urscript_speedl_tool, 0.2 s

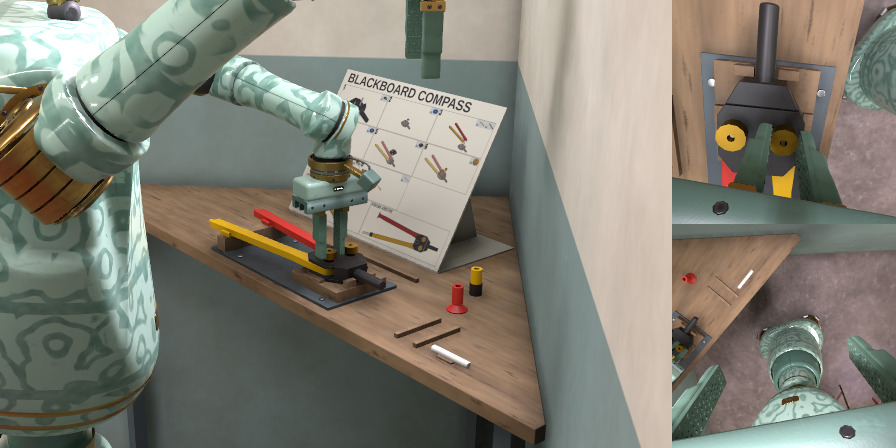R 100 217 1171, 0 100 0, 8 0 -100, 110. L -7 588 1519, 0 100 0, -85 0 -53, 23. Base. Camera 662, 0 34 94, 100 0 0

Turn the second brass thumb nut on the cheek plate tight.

speedl(in_tool([0.000, 0.000, 0.000, 0.00, 0.00, 0.00]), a=5) # right
rq_move(0) # right
speedl(in_tool([0.000, -0.003, -0.001, 0.01, -0.03, 2.26]), a=5) # left
rq_move(213) # left
set_base([0.000, 0.000, 0.00])
